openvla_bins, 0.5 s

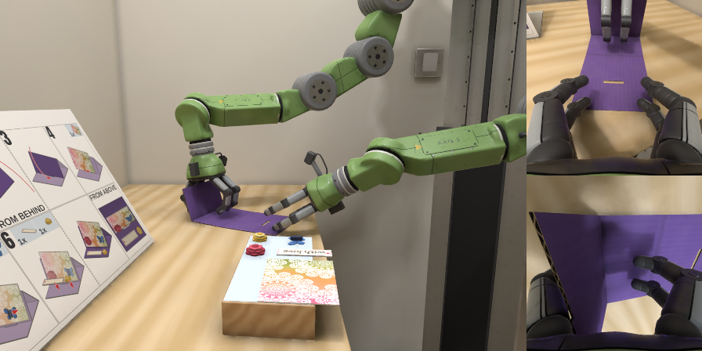R -122 95 971, 16 98 10, 88 -10 -46, 44, tips 18 -29 130, 18 32 130, -18 32 130, -18 -29 130. L 44 85 885, -76 45 47, 44 -17 88, 74, tips 18 45 147, 18 -45 147, -18 -45 146, -18 45 146. Base. Camera 274, -1 -98 -18

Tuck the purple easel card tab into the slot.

139 130 123 128 128 128 95 128 127 129 128 128 128 128 128 128 128 127 129 128 128 128 128 128 128 149 128 128 128 128 128 128 128 128 128 128 128 128 128 128 128
